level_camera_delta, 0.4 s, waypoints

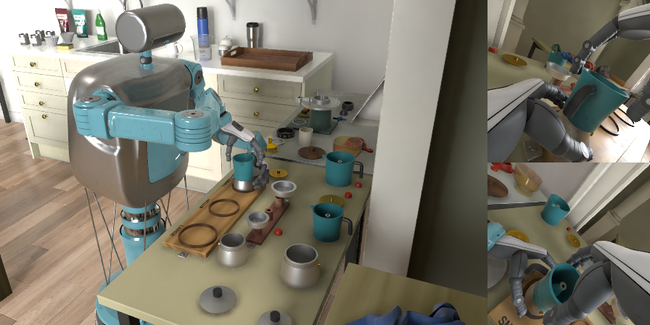R -13 621 1302, 0 100 0, 96 0 -28, 86, tips 16 -3 124, 24 96 125, 7 99 125. L -9 701 1306, -61 31 -73, -77 0 64, 80, tips 15 0 124, 24 -94 126, 6 -95 125. Base. Camera 740, -1 44 90, 100 2 0

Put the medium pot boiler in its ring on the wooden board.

R500498500500500500496t499502501i500499500m500497500 L502499502500500501499t500501500i501501499m500501500 B500500500
